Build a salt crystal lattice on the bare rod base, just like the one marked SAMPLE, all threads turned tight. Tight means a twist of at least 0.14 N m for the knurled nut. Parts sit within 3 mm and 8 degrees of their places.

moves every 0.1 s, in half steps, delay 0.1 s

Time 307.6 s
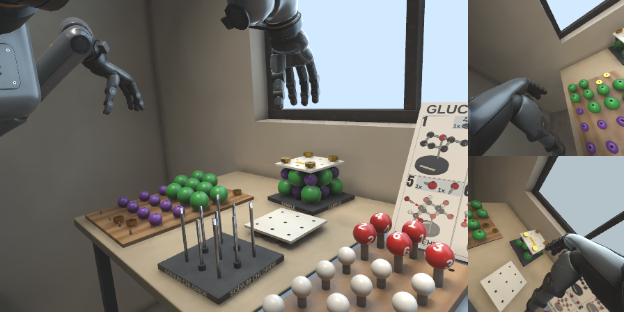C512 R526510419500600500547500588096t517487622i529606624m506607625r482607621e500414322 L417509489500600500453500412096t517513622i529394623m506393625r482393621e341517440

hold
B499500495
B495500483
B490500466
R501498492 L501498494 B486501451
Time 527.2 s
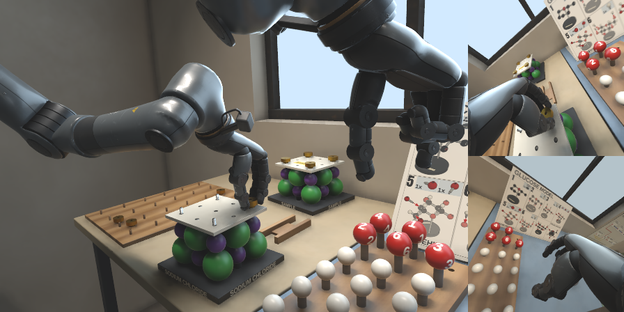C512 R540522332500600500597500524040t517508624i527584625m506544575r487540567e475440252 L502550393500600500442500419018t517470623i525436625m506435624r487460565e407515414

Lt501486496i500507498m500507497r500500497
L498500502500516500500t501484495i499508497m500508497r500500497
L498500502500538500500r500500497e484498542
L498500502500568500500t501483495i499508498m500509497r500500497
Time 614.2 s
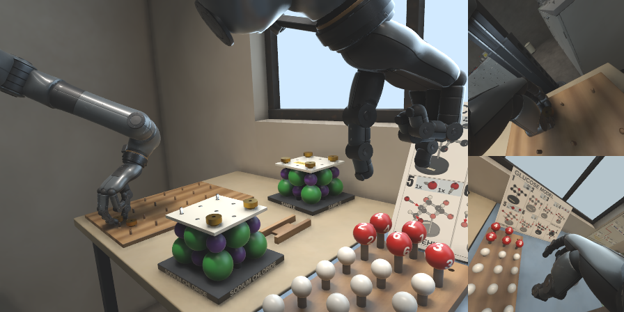C512 R540522332500600500597500524040t517508624i527584625m506544575r487540567e475440252 L418575450500600500559500581019t517470623i525434625m506435624r487459558e360483462

L504462496500498500500
L511458489500490500500
L518466478500480500500
L524474474500470500500
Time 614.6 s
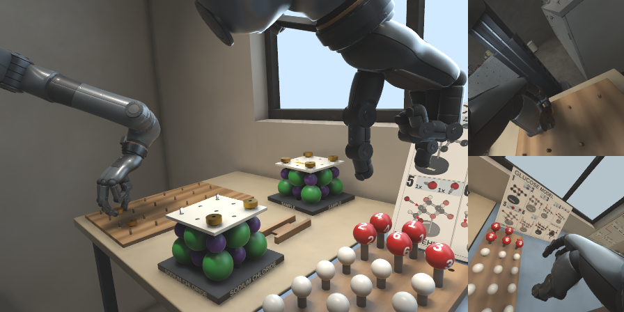C512 R540522332500600500597500524040t517508624i527584625m506544575r487540567e475440252 L419569448500600501555499584019t517470623i525434625m506435624r487458556e359480463

L527480469500464500500
L529484465498462500500
L531484465498462500500
L533482463498462500500
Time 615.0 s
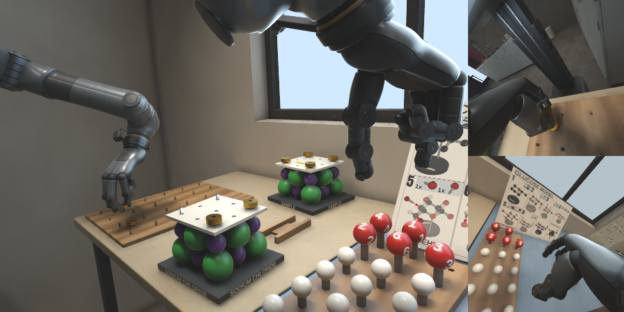C512 R540522332500600500597500524040t517508624i527584625m506544575r487540567e475440252 L426564441500600500531500595019t517470623i525434625m506435624r487458556e358480463

L533482465500462500500
L533484465500462500500e496490502
L533484465500462500500
L533482463500462500500
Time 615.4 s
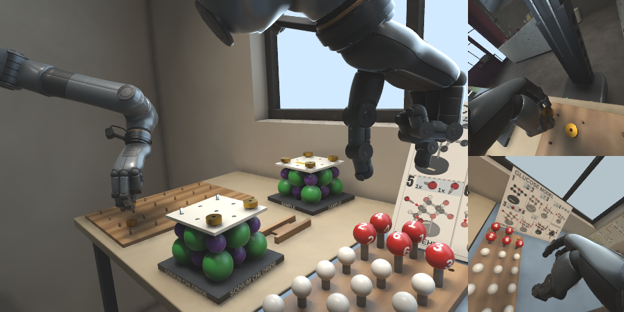C512 R540522332500600500597500524040t517508624i527584625m506544575r487540567e475440252 L433561434499600501503500600019t517470623i525434625m506435624r487458556e357479463

L533482463500462498500
L531482463500462498500
L531484463500462498500
L533484463498462500500
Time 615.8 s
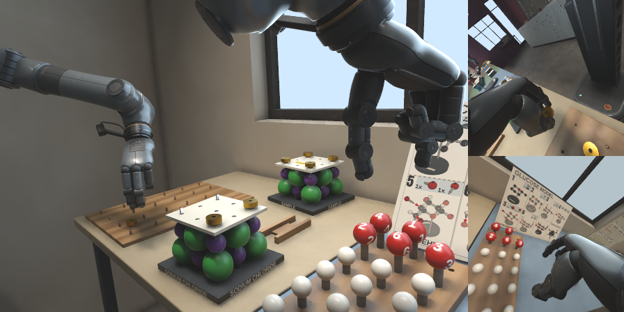C512 R540522332500600500597500524040t517508624i527584625m506544575r487540567e475440252 L440557426499600501474499597019t517470623i525434625m506435624r487458556e356478463

L533484463498462500500
L533482465500462498500
L533482465500462498500
L531484463500462500500
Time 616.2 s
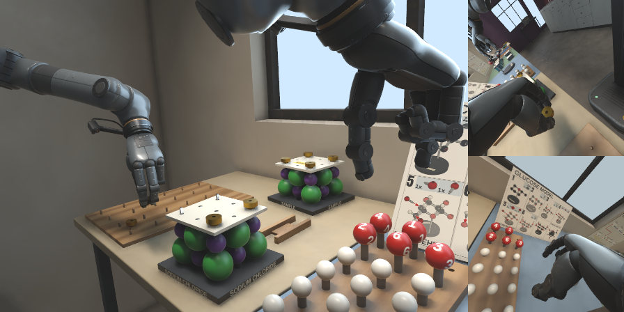C512 R540522332500600500597500524040t517508624i527584625m506544575r487540567e475440252 L447554418500600500448500585019t517470623i525434625m506435624r487458556e356478463

L531484461500464500500
L533482461500462500500
L533482463500462500500
L533484463500462498500
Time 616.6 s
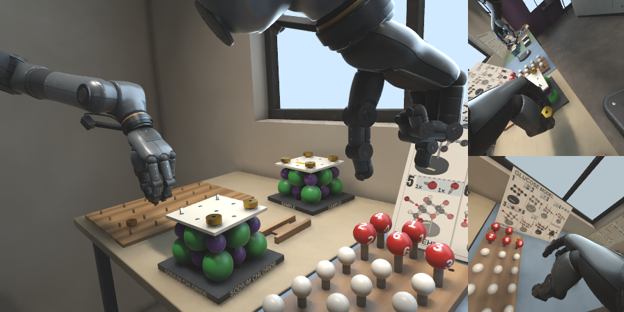C512 R540522332500600500597500524040t517508624i527584625m506544575r487540567e475440252 L454550410499600500426499568019t517470623i525434625m506435624r487458556e358481462

L531484463500462498500
L533484463500462500500
L533484463500462500500
L533484463500462500500
